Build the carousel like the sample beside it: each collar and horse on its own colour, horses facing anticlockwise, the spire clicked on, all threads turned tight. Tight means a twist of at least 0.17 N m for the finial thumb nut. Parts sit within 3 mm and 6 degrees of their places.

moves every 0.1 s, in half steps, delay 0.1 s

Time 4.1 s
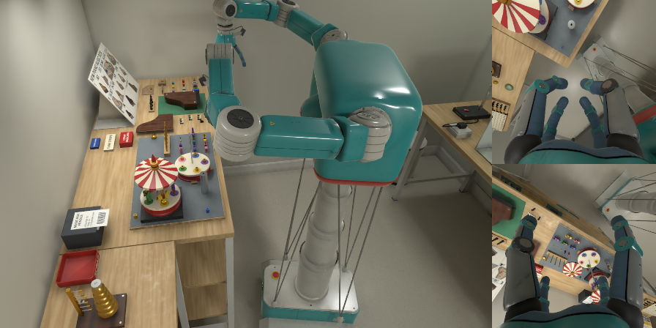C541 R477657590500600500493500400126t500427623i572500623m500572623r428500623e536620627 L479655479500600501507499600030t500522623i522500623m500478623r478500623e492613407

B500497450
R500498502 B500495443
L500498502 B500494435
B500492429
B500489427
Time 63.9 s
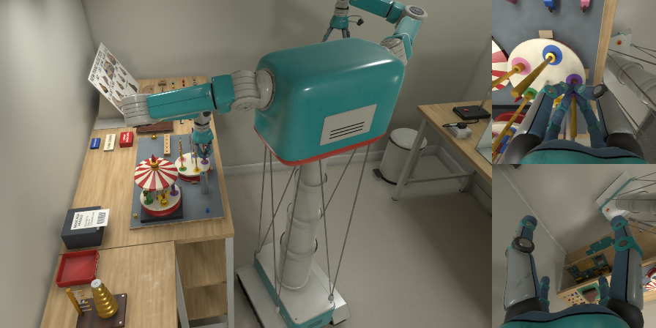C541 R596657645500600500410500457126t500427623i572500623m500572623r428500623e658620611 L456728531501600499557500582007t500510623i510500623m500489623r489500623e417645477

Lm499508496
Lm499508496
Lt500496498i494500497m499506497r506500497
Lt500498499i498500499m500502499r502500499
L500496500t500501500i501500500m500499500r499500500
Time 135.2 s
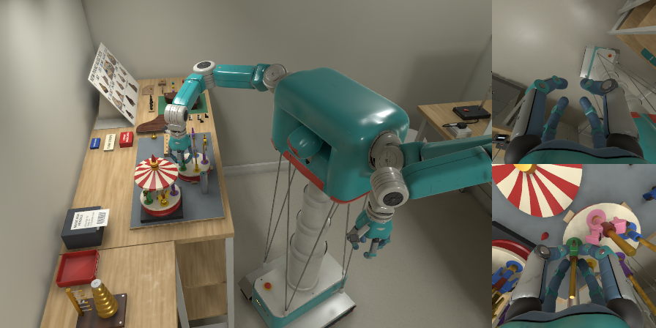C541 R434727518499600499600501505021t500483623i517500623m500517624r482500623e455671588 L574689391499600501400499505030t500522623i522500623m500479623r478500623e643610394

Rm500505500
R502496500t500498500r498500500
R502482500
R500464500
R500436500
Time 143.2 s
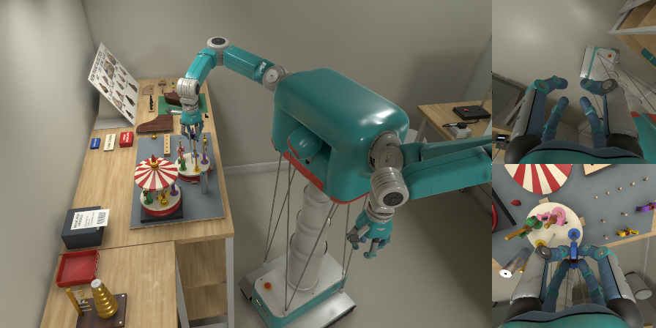C541 R444714540500600500580500560017t500485623i515500623m500515622r484500622e467654608 L574689391499600501400499505030t500522623i522500623m500479623r478500623e643610394

R500554502500500502500i492499496r507499497
R502550500i492499496r507499497
R502536500i492499497m500494498r507499497
R502520500i492499497r507499497
Ri492499497r507499497
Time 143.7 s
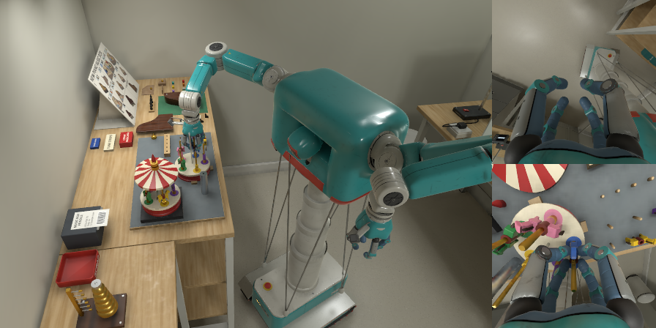C541 R444727540500600500580501560017t500485623i515500623m500515622r484500622e466659608 L574689391499600501400499505030t500522623i522500623m500479623r478500623e643610394

Ri491499496r507499497
R500498502i492499496r507499497
Rt500504498i494499497m500495498r505499498
Rt500502499i498500499m500498499r502500499
R500496500t500499500i501500500m500501500r499500500
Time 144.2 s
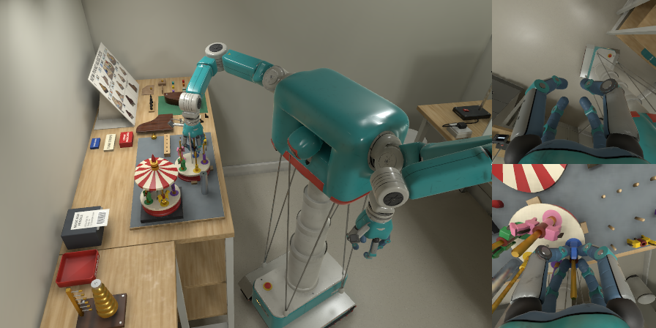C541 R444728540499600500580501560017t500485623i515500623m500515623r484500622e466660608 L574689391499600501400499505030t500522623i522500623m500479623r478500623e643610394

Rt500498500i502500500m500502500r498500500
R500498500t500497500i503500500m500503500r497500500
Rt500496500i504500500m500504500r496500500
R502498500t500496500i504500500m500504500r496500500
Ri504500500r498500500
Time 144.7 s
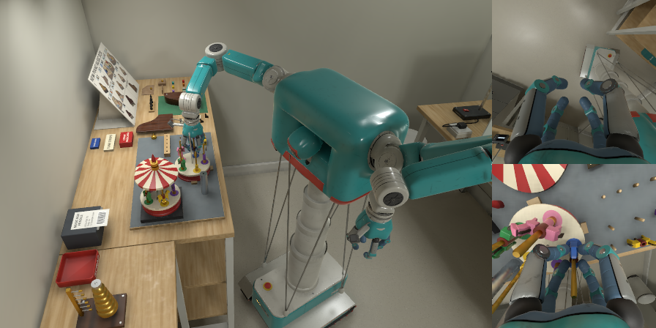C541 R444727540499600500580501560023t500481623i518500623m500518623r481500623e466660608 L574689391499600501400499505030t500522623i522500623m500479623r478500623e643610394

R502496500r499500500
R500484500m500501500
R500466500r499500500
R500438500m500501500
R502416502500496500500
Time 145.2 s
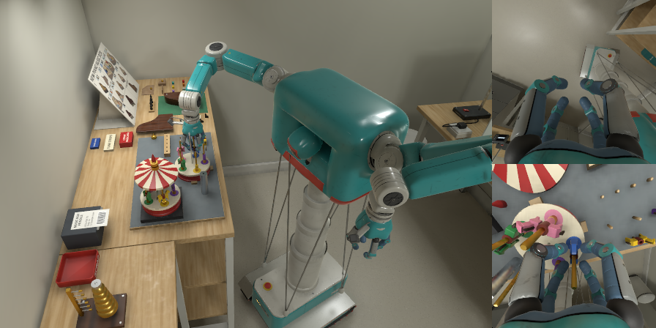C541 R444724540499600500580501560029t500479623i522500623m500521623r479500623e466658608 L574689391499600501400499505030t500522623i522500623m500479623r478500623e643610394

R503416512500480500500
R504430524500464500500
R502462544500450498500
R502494562500440498500
R500516566500434500500
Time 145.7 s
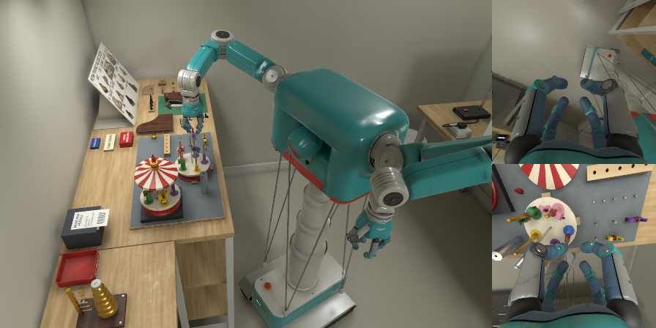C541 R445707545500600500563500578030t500479623i522500623m500522623r478500623e472646612 L574689391499600501400499505030t500522623i522500623m500479623r478500623e643610394

R498526564500432500500
R495530560500432500500
R493532556500432500500
R491532553500432500500
R489532553500432500500
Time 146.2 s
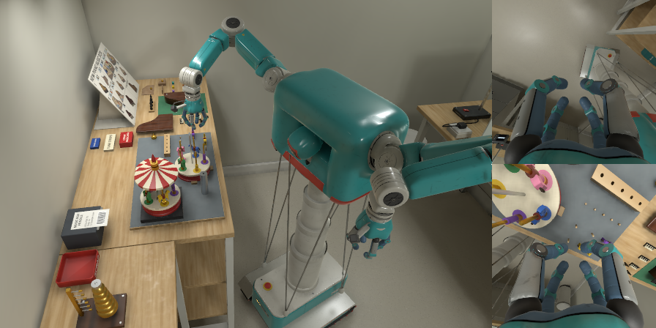C541 R444714562500600500505500600030t500479623i522500623m500522623r478500623e483636618 L574689391499600501400499505030t500522623i522500623m500479623r478500623e643610394

R489532553500432500500
R487534555500430500500
R483536557500430500500
R481538558500434500500
R481540555500442502500
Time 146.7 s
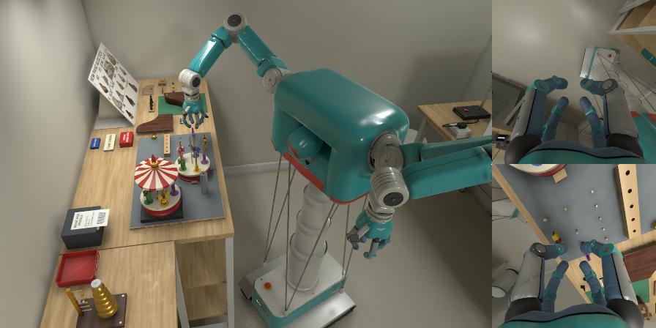C541 R440724576500600500444501583030t500479623i522500623m500522623r478500623e486633619 L574689391499600501400499505030t500522623i522500623m500479623r478500623e643610394

R482538549500452502500
R487530531502470500500
R493522513502486500500
R498508504500494500500
R500500500
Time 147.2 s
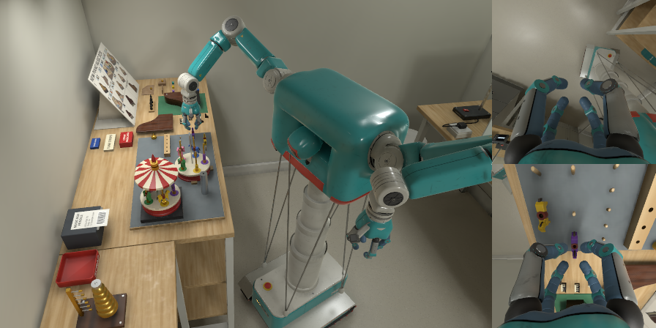C541 R436733587500600500419500558030t500479623i522500623m500522623r478500623e484636619 L574689391499600501400499505030t500522623i522500623m500479623r478500623e643610394

hold
hold
R500518500
R500538498500498500500
R500542500
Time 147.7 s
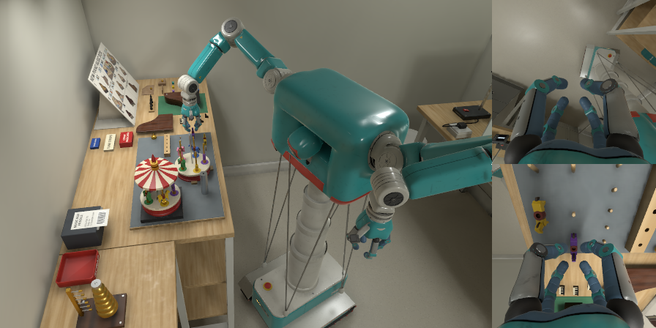C541 R436736587500600500418500557030t500479623i522500623m500522623r478500623e484638619 L574689391499600501400499505030t500522623i522500623m500479623r478500623e643610394

R500532502
R502516500
hold
hold
Rt500504500i495500500m500497500r503500500
Rt500505500m500496500r504500500
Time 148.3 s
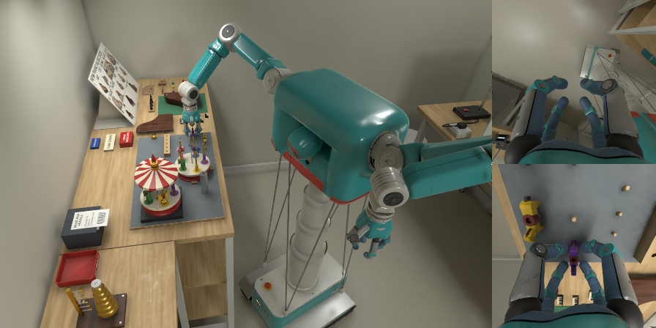C541 R436742586500600500418500557030t500479623i522500623m500522623r478500623e481643620 L574689391499600501400499505030t500522623i522500623m500479623r478500623e643610394

Ri495500500m500496500
Rt500505500i494500499m500496500r504500500
Rt500505500i494500499m500496500r504500500
Rt500499500i499500499m500496500r504500500
Rt500499500m500495500r502500500
Rt500504498i494500497m500496498r504500498
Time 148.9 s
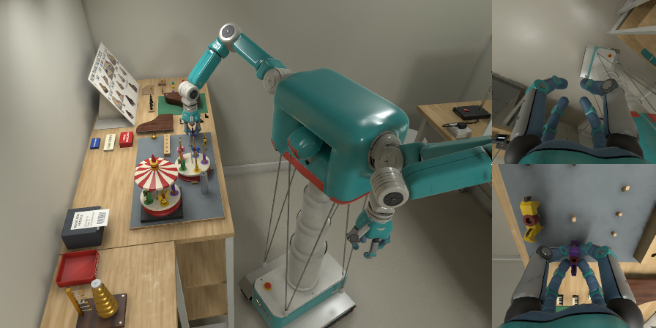C541 R436742586500600500418500557019t500484624i516500624m500517623r483500623e481643620 L574689391499600501400499505030t500522623i522500623m500479623r478500623e643610394

Rt500509497i490500496m500493496r507500496
hold
Rt500507497r507500497
Rm500493497
hold
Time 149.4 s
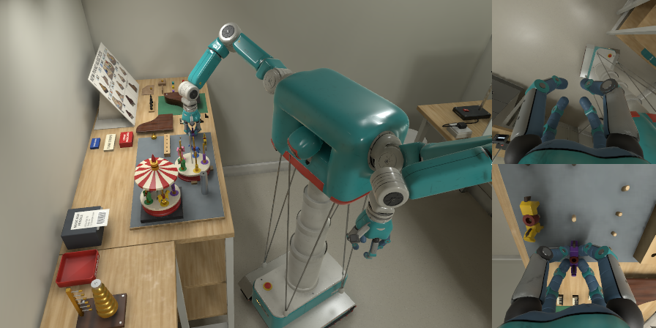C541 R436742586500600500418500557016t500485623i515500623m500515623r485500622e481643620 L574689391499600501400499505030t500522623i522500623m500479623r478500623e643610394

hold
R502484500
R502466498
R503440490
R506420478
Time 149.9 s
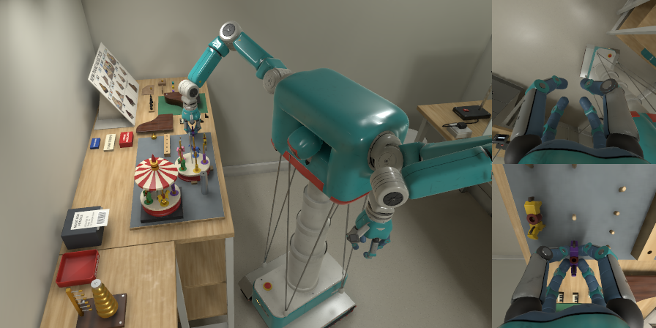C541 R436739586500600500418500557016t500485623i515500623m500515623r485500622e482641620 L574689391499600501400499505030t500522623i522500623m500479623r478500623e643610394

R514416459
R519422442
R522432430
R525440424
R525446418
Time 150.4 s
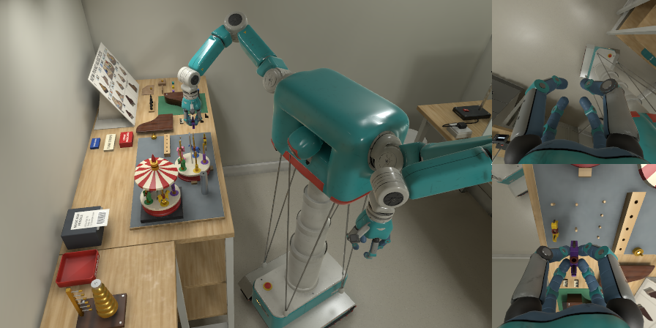C541 R440719574500600500417500556016t500485623i515500623m500515623r485500622e486632619 L574689391499600501400499505030t500522623i522500623m500479623r478500623e643610394

R528448416
R530452414
R530454414e453542482
R530458412
R530464412
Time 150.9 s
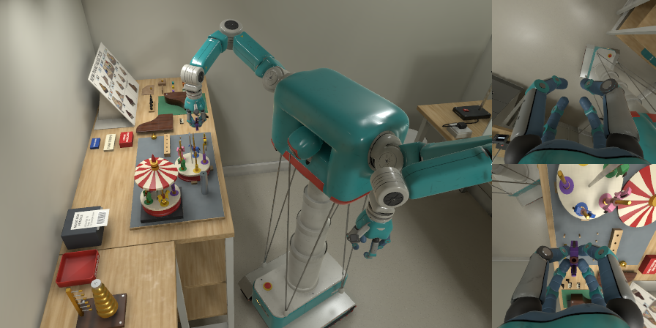C541 R448705551500600500417500556016t500485623i515500623m500515623r485500622e478640616 L574689391499600501400499505030t500522623i522500623m500479623r478500623e643610394

R530480414
R527496426i492499497m501493497r506499497
R521522448i492499497m501493497r506499497
R513540471i492499497m501493497r506499497
R507538489i492499497m501493497r506499497
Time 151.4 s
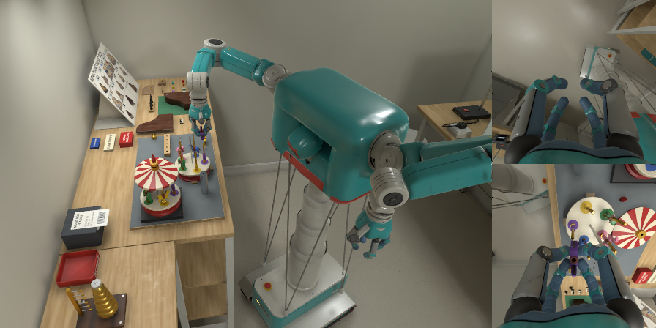C541 R454703531500600500417500556016t500485623i515500623m500515623r485500622e463654603 L574690391499600501400499505030t500522623i522500623m500479623r478500623e643610394

R502526498i492499497m501493497r506499498
R500512500i492499497m501493497r506499498
Ri492499497m501493497r506499498
Ri492499496m501493497r506499497
R502498502i492499496m501494497r506499497
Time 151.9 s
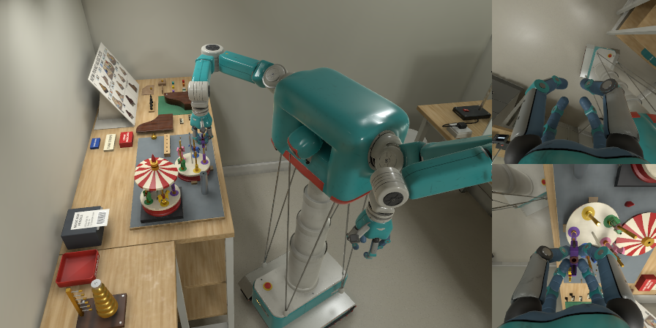C541 R455709529500600500418500557017t500485623i515500623m500515623r485500623e461658601 L574689391499600501400499505030t500522623i522500623m500479623r478500623e643610394

Ri492499496m501494497r506499497
R502500502498502500500i492499496m501494497r506499497
R502502502496502500500i492498496m501494497r506499497
R502502502i492498496m501494497r506498497
R500504502i492498497r506498498
R500504500i492498497m501494498r506498498
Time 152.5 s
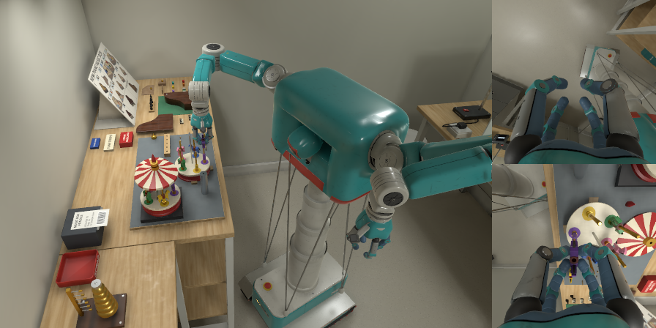C541 R455710530500600498418501557017t500485623i515500623m500515622r485500622e462657603 L574689391499600501400499505030t500522623i522500623m500479623r478500623e643610394

R500506500i492498497m501494498r506498498
R502506500i492498496m501494497r506498497
R502504500i492498496m501493497r506498497
R500502500i492498496m501494497r506498497
Ri492498496m501494497r506498497
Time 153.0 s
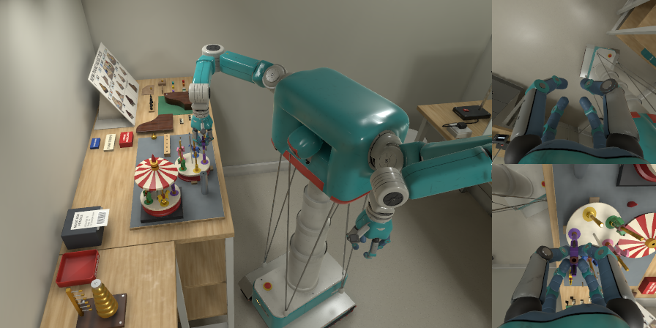C541 R455712530500600498418501557017t500485623i515500623m500515623r485500622e462658603 L574689391499600501400499505030t500522623i522500623m500479623r478500623e643610394

Ri492498496m501494497r506498497
Ri492498496m501494497r506498497
R502498502i492498497m501494498r506498498
R502510502i492498497m501494498r506498498
R502524500i492498497m501494498r506498498
R500534500i492498496m501494497r506498497
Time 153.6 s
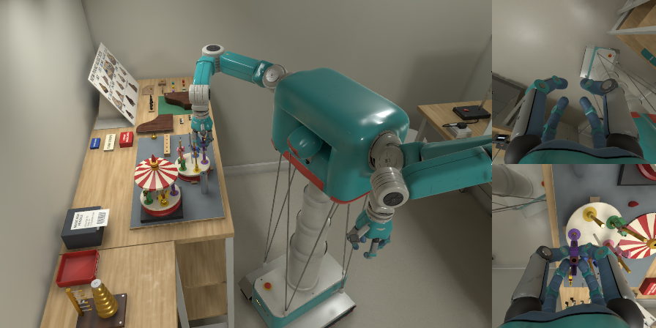C541 R455714530500600498418501557017t500485623i515500623m500515623r485500623e462659603 L574689391499600501400499505030t500522623i522500623m500479623r478500623e643610394

R500540500i492498497m501494497r506498497
R502538500i492498497m501494497r506498497
R500528502i492498496m501494497r506498497
R500514502i492498496m501494497r506498497
R502504500i492498496m501494497r506498497
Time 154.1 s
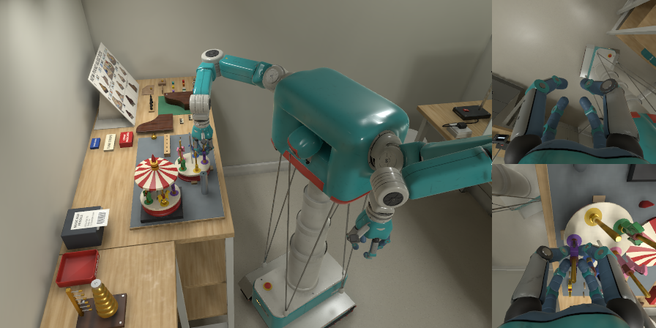C541 R455724530500600498418501557017t500485623i515500623m500515623r485500622e462664603 L574689391499600501400499505030t500522623i522500623m500479623r478500623e643610394

Ri492498497m501494498r506498498
Ri492498497m501494498r506498498
Rt500505497i494499497m501496498r504499498
R500498500t500502499i498499499m500498499r502500499
R500496500t500499500i501500500m500501500r499500500
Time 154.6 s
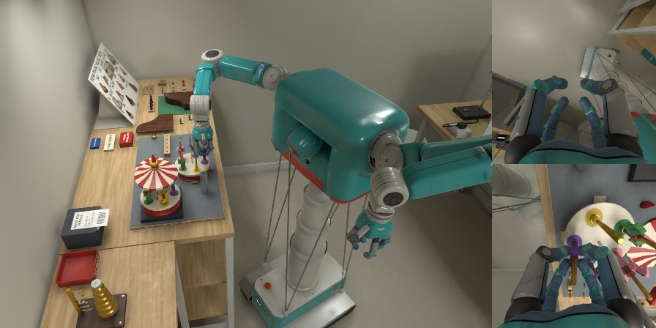C541 R455724530500600498418501557017t500485623i515500623m500516623r485500623e462664603 L574689391499600501400499505030t500522623i522500623m500479623r478500623e643610394

Rt500498500i502500500m500502500r498500500
R500498500t500497500i503500500m500503500r497500500
Rt500496500i504500500m500504500r496500500
Rt500494500i505500500m500505500r494500500
Rt500496500m500503500r496500500
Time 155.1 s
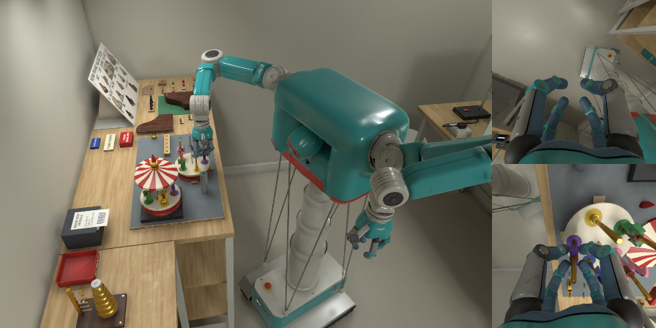C541 R455724530500600498418501557025t500481623i519500623m500519623r481500623e462664602 L574689391499600501400499505030t500522623i522500623m500479623r478500623e643610394

R502496500i502500500r498500500
R502484500
R500468500
R500446500
R500432502
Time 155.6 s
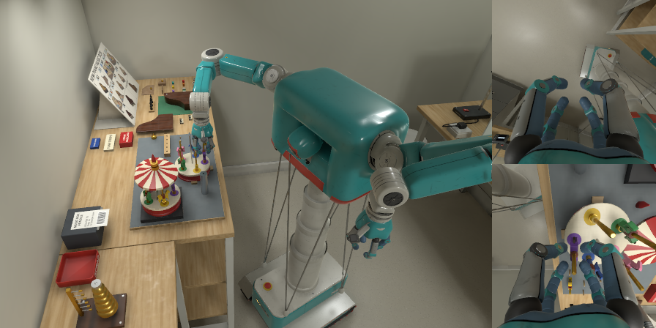C541 R455720529500600498418501557030t500478623i522500623m500521623r478500623e462663603 L574689391499600501400499505030t500522623i522500623m500479623r478500623e643610394

R501438512
R500458526
R495484552
R493508576
R494526588
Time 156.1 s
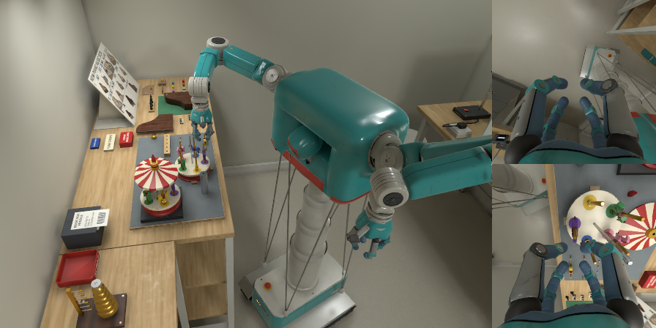C541 R455709538500600498418501557030t500478623i522500623m500521623r478500623e467653608 L574689391499600501400499505030t500522623i522500623m500479623r478500623e643610394

R494536590
R492542588502500500500
R492546588
R492552584
R491552579502500502500
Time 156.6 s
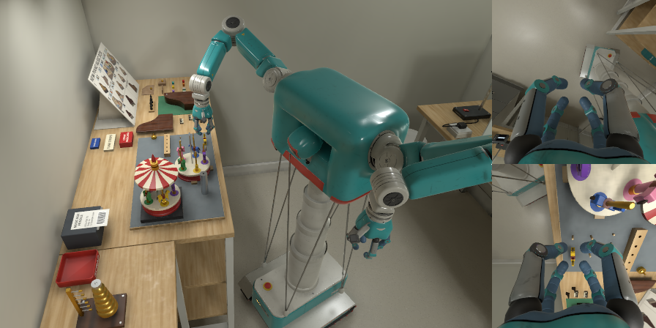C541 R453721561500600499418501557030t500478623i522500623m500521623r478500623e483635618 L574689391499600501400499505030t500522623i522500623m500479623r478500623e643610394

R492548568
R495542552
R497532532
R499520514
R500510502
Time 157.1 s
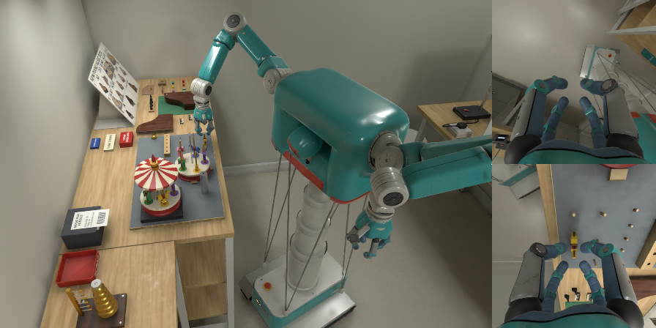C541 R451733575499600499418500557030t500478623i522500623m500521623r478500623e486632619 L574689391499600501400499505030t500522623i522500623m500479623r478500623e643610394

hold
hold
hold
R502518500
R502538500
R500540502
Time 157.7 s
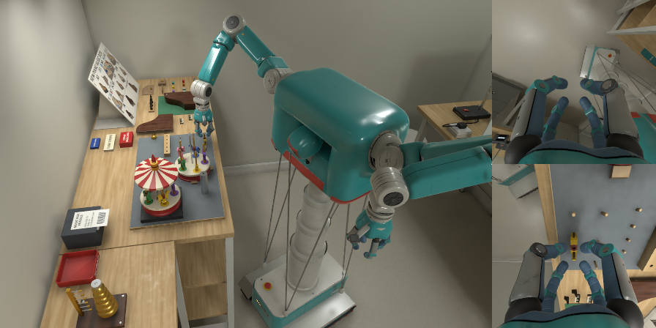C541 R451735575499600500418500557030t500478623i522500623m500521623r478500623e485635619 L574689391499600501400499505030t500522623i522500623m500479623r478500623e643610394

R498530500
R502516500
hold
hold
hold
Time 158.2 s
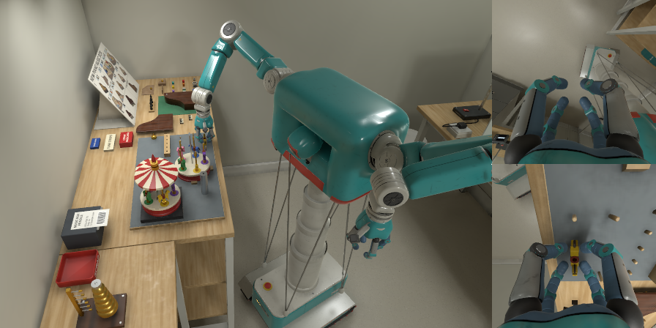C541 R451742575499600499418500557030t500478623i522500623m500521623r478500623e483641620 L574689391499600501400499505030t500522623i522500623m500479623r478500623e643610394

Rt500506500i495500500m500496501r504500501
R498498500502500498500
Rt500506500i495500500m500495500r504500500
R500498500500500500500t500506500i494500500m500494500r506500500
Rt500506500i494500500m500494500r506500500
Rt500500499i500500499m500494500
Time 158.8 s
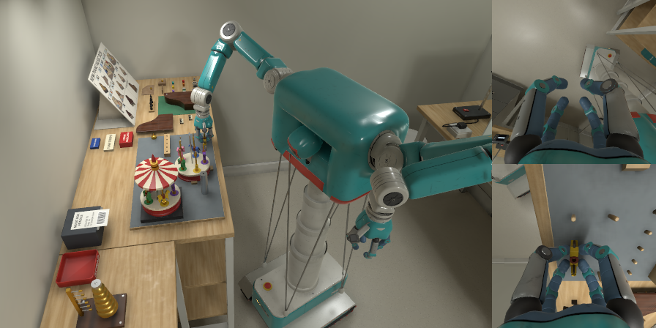C541 R451742575500600500418500557019t500485624i517500624m500517624r483500624e482641620 L574689391499600501400499505030t500522623i522500623m500479623r478500623e643610394

R502496500t500504498i495500498m500495498r504500498
R500484500t500507496i490500495m500490494r508500495
R500464498500504500500t500508496i489500495r508500495
R503436490500512500500t500507497
R504416480500522500500
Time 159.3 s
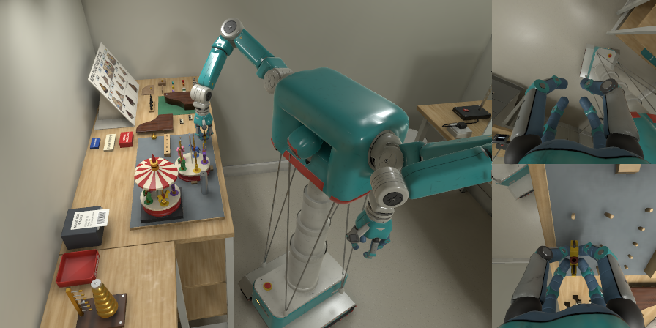C541 R451737575500600500419500559016t500486623i515500623m500515623r485500623e483638620 L574689391499600501400499505030t500522623i522500623m500479623r478500623e643610394

R505412470500530500500i491500496
R508416461498534500500
R508424455498534500500
R506434450500534500500
R505440448500536500500
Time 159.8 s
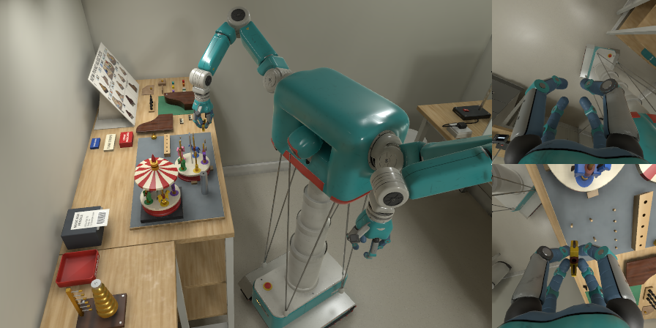C541 R452717566500600500437500578016t500486623i515500623m500515623r485500623e488627618 L574689391499600501400499505030t500522623i522500623m500479623r478500623e643610394

R503446444500536498500
R503452442500534500500
R501456442500534500500
R501458440500536500500e447556481
R500462438498536500500e441558467
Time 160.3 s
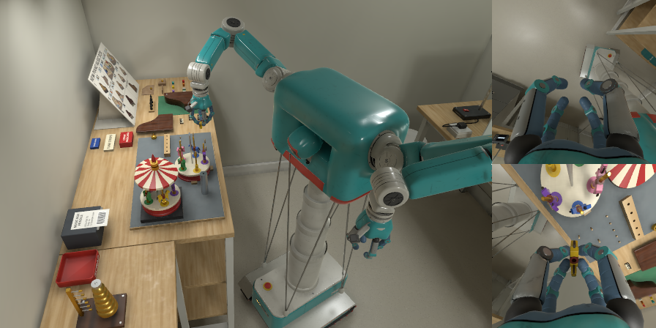C541 R453702550500600500469500595016t500486623i515500623m500515623r485500623e481636617 L574689391499600501400499505030t500522623i522500623m500479623r478500623e643610394

R496466433500534500500e436558458
R496472431500534498500
R495480425500536500500
R491490421500536500500
R487512421500534500500
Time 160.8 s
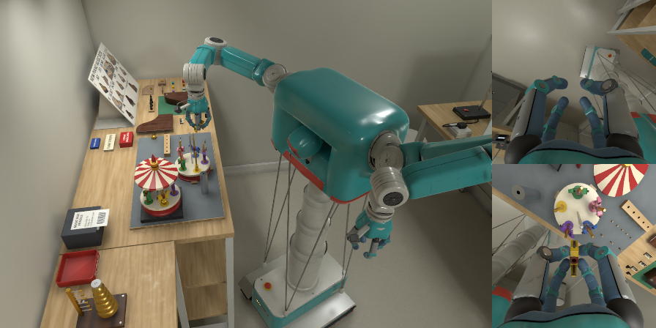C541 R452695531500600500502500600016t500486623i515500623m500515623r485500623e464651604 L574689391499600501400499505030t500522623i522500623m500479623r478500623e643610394

R487536426500534502500
R491552449500528502500
R494556473500520500500
R499546492498512500500
R500528498498506502500
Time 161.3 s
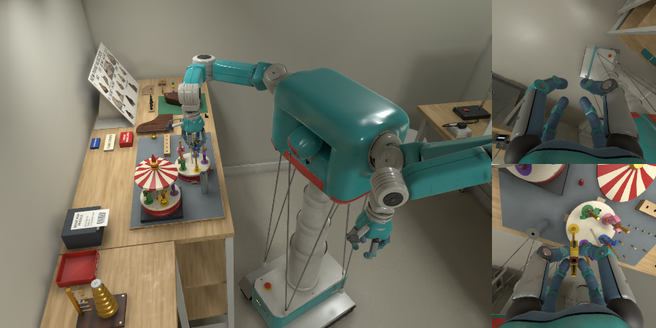C541 R449706516500600500527500596016t500486623i515500623m500515623r485500623e454663588 L574689391499600501400499505030t500522623i522500623m500479623r478500623e643610394

R502512500
R502502500500500500500
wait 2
Ri491499496m501492496r507499497
hold
R500498502
R500500502498496500500
